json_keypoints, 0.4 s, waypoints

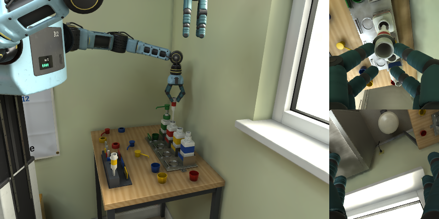R 577 -114 640, 0 0 -100, 0 100 0, 112, tips 19 -66 131, 19 66 131, -19 66 131, -19 -66 131. L 524 486 293, 0 0 -100, 99 16 0, 22, tips 19 19 131, 19 -19 131, -19 -16 131, -19 17 130. Base. Camera 553 -787 642, -6 95 -31, 100 7 4
{"right": {"points": [577.1, -113.8, 760.4, 576.9, -179.9, 640.6, 576.9, -48.2, 640.3], "thumb": [18.6, -65.8, 131.2], "index": [18.6, 65.7, 131.2], "middle": [-18.6, 65.7, 131.2], "ring": [-18.6, -65.7, 131.2]}, "left": {"points": [523.8, 485.6, 413.3, 544.7, 488.9, 293.4, 503.5, 482.4, 293.3], "thumb": [18.6, 18.8, 131.3], "index": [18.6, -19.1, 131.0], "middle": [-18.6, -16.0, 130.5], "ring": [-18.6, 17.0, 130.5]}, "base": [0.0, 0.0, 0.000]}

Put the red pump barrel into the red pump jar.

{"right": {"points": [577.4, -113.8, 760.6, 577.3, -179.7, 640.7, 577.3, -48.0, 640.5]}, "left": {"points": [524.0, 485.6, 351.7, 542.6, 488.4, 231.7, 505.1, 482.8, 231.7], "thumb": [18.6, 17.4, 131.0], "index": [18.6, -16.8, 130.9], "middle": [-18.6, -15.4, 130.7], "ring": [-18.6, 16.3, 130.4]}, "base": [-0.1, -0.1, 0.000]}
